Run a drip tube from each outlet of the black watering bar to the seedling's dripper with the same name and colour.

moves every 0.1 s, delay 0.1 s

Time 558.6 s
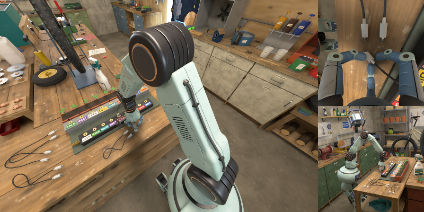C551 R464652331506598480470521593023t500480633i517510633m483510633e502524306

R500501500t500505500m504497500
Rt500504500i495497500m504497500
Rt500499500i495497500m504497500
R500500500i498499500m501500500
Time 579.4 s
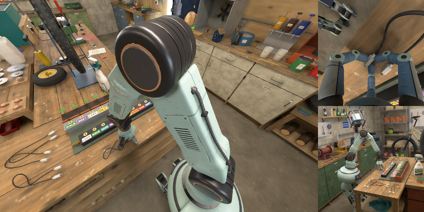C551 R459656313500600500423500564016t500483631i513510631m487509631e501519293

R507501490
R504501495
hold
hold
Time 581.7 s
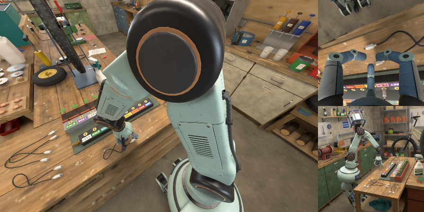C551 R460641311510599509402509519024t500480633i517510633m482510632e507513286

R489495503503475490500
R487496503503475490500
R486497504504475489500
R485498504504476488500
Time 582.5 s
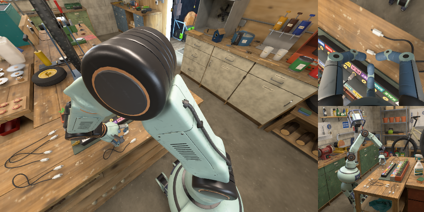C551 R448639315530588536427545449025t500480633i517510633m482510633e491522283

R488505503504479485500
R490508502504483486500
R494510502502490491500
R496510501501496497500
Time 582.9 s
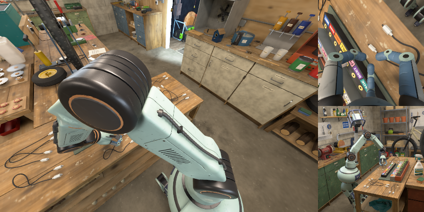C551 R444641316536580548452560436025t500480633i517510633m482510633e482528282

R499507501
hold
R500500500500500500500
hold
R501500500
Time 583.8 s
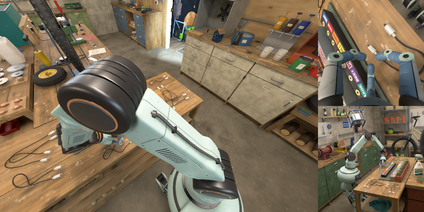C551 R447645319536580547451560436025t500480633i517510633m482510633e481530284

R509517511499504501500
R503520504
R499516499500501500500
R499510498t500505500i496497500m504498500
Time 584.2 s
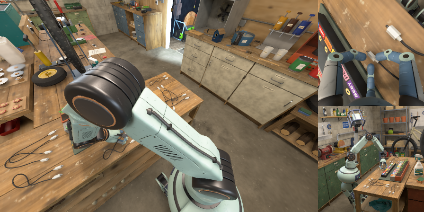C551 R449652322538581545448559438025t500480633i517510633m482510633e479532286

R499505499
R500503500t500505500i495498500m505498500
R501504500t500504500i495499500m505499500
R501504501t500504500i495499500m505499500
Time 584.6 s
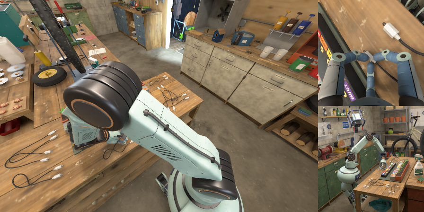C551 R449654322537581545448559438015t500485633i514506632m486507632e477534286

R501504501t500499500i495499500m505499500
Ri500502500m505499500
R501502501t500502499i496500498m504499498
R501498501t500504498i495500497m505500497
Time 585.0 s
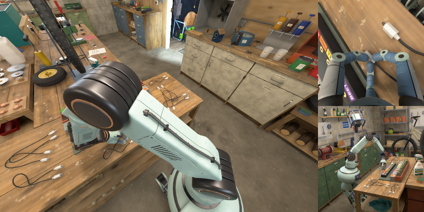C551 R449654322537581545448559438011t500485632i513505632m489505633e478534286

R501489501i494499497m504499497
R500480500t500503498i494497496m505498496
R500472499t500503499i494497496m506497496
R500469500i493496496
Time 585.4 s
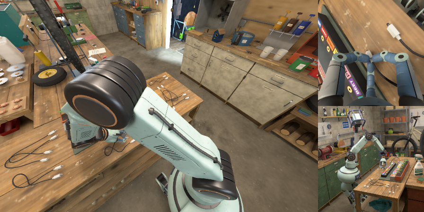C551 R449648322537581545448559438008t500488631i511505632m490505632e480531286

R500474500t500504498i493496495m507496495
R500483500i492495495
R500492500t500505498i491495494m508495494
Rt500505497i491495493m509495493
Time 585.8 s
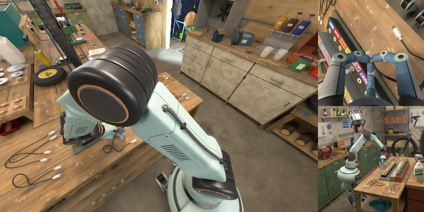C551 R449638322537581545448559438008t500488632i511505632m490505632e486526284

R500500500t500506496i490494492m510495492
hold
Rt500507496i489493491m511494491
R500497500
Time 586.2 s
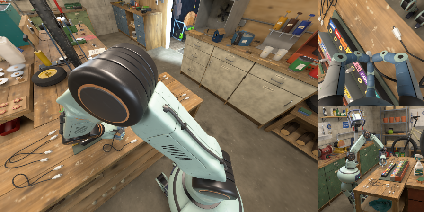C551 R449638322538581545448559438008t500488632i511505632m490505632e486526284

R500490500t500508495i487493490m512493490
R499483499497498499500i487492489m513493489
R498478499490492496500t500509494i486492488m514492489
R498480499483488493500
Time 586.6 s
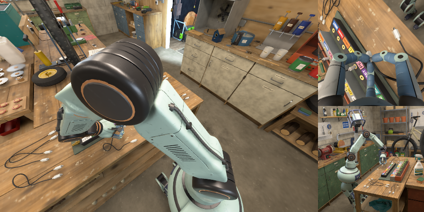C551 R448633321537582544451557434008t500488632i511505632m490505632e488524284

R496488499479485491500
R494495499477484491500
R492499501476483492500
R489500503476483494500
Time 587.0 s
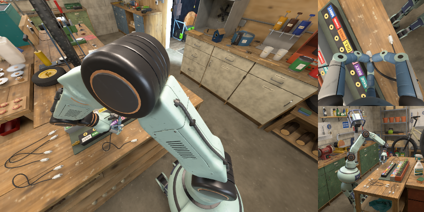C551 R446628321540588525475537411008t500488632i511505632m490505632e491523286

R486500504477482497500
R483499506477482500500
R480499508477481503500
R477499509477480505500
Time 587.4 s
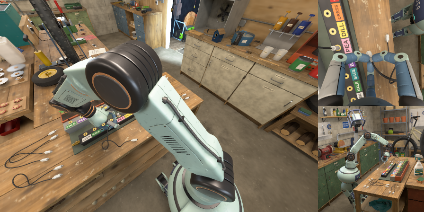C551 R440628322539592505501505400008t500488632i511505632m490505632e487527292

R475500511479480508500
R472500512481480510500
R470499512482479512500i486491488m514492488
R469499513484480513500
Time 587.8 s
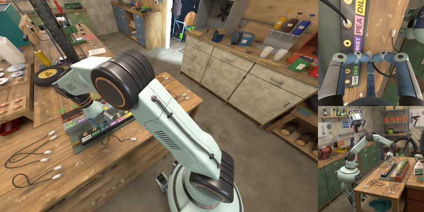C551 R426628327528595485536475410008t500488632i511505632m490505632e481537300

R471499512488483512500
R476500510493488509500
R483500507
R491500504499499501500
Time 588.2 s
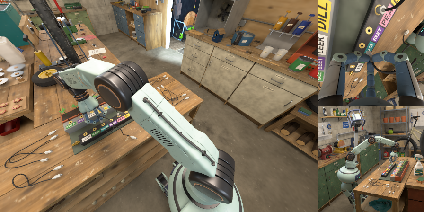C551 R416628331519595477555470422008t500488632i511505633m490505632e477545305

R496500501
hold
hold
hold
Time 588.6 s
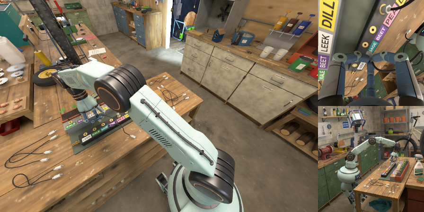C551 R414628332519595477555470422008t500488632i511505633m490505632e476546305

hold
hold
hold
hold
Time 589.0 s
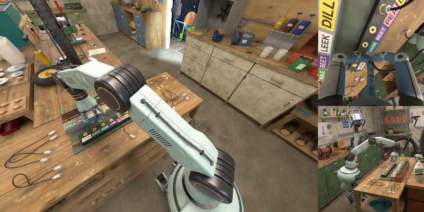C551 R415628331519595477555470422008t500488632i511505633m490505632e476546305

hold
Ri486490487
hold
hold
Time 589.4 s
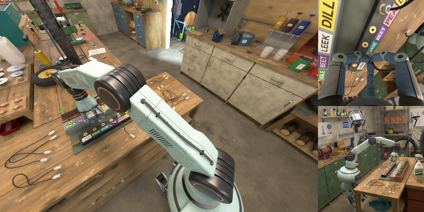C551 R415628331519595477555470422008t500488632i511505632m490505632e476546305

hold
hold
hold
hold
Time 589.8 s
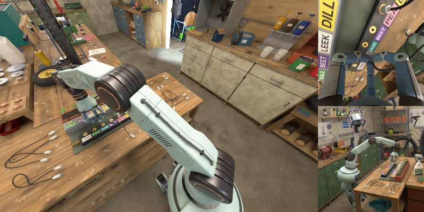C551 R415628331519595477555470422008t500488632i511505632m490505632e476546305

hold
R499505501
R499511501
R499516501
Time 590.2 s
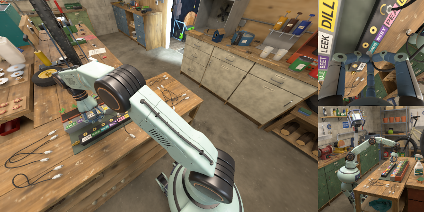C551 R414630332519595477555470422008t500488632i511505632m490505632e476547305

R499517501
R500514501
R500510500
R500509500
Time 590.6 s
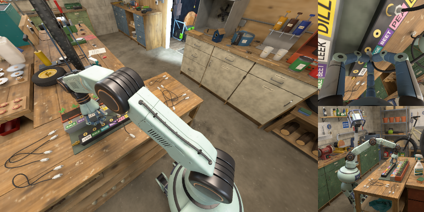C551 R414635332519595477555470422008t500488632i511505632m490505632e475549306

R500510500t500511493i484492488m515492488
R500512500
R500514499
R500516499500500500500
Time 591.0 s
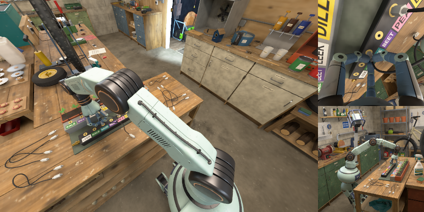C551 R414638332519596477555470422008t500488631i511505632m490506632e474550307

R500515500
R500516500
R500514500
R500507499
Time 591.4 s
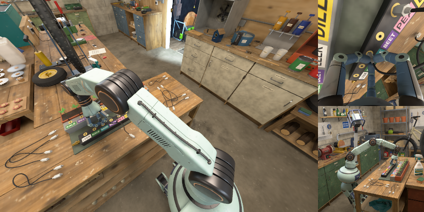C551 R413639333518596477555471422008t500490630i511507631m490508631e473550307

R500501499
R500497500
R500495500
hold
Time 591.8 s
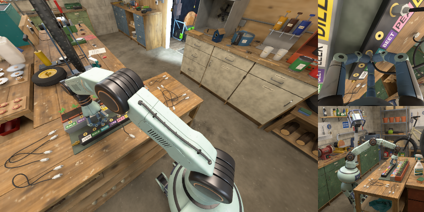C551 R414638332519596477555471422007t500488632i511505633m490505633e474550306

Rt500511492m515492487
hold
hold
R500499500
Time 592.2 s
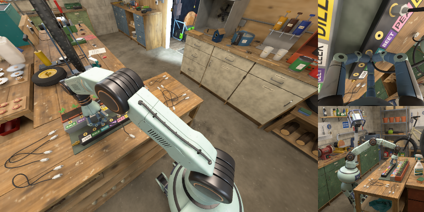C551 R414638332519596477555470422007t500488632i510505634m490506633e474550306

R500501500
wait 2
Rt500506496i492496494m508496494
R500500499t500499500i499500500m501500500
R500499500t500498500i502501500m498501500
R499497501t500495500i504502500m496502500
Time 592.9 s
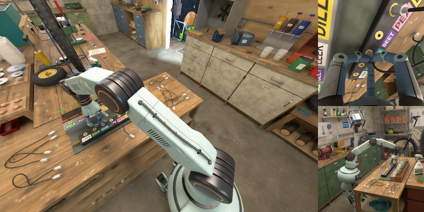C551 R414638332519596477555470422007t500488632i511505634m490506633e474550306

R497491504t500492500i509505499m491505499
R494484509t500493500i507504499m493504499
R491476513i504503499
R490471515
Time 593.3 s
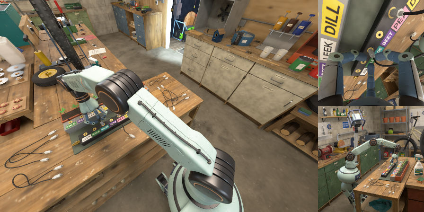C551 R412633335519596477555471422023t500480632i518509633m483510632e474551307

R495466511501501501500
R503463505503504501500
R520467494504508499500
R536478484504510495500
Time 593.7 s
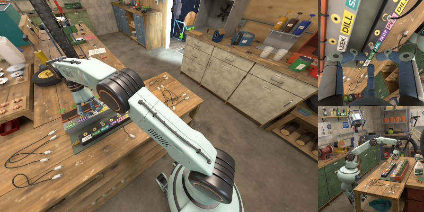C551 R412618338517596479552473419025t500479632i518510633m482510632e475550307

R545489480504511493500
R547498479504511493500
R547504480504511493500
R545509480504512493500
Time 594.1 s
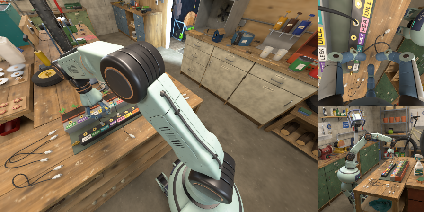C551 R431614330522596482535475410025t500479632i518510633m482510632e488531301

R542517482505512493500
R537524484505511494500
R528532488505511494500
R520537492504510494500
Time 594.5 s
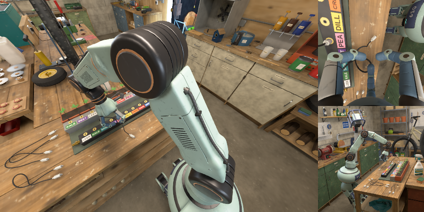C551 R449623323527595484517479404025t500479632i518510633m482510632e497521295

R512538495502507494500
R506535497501504494500
R503526498
R501516499500501499500
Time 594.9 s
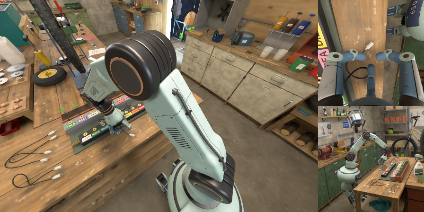C551 R454639320534593484506481402025t500479632i518510633m482510632e492526298

R501507500
hold
hold
hold
R502503499499498498500
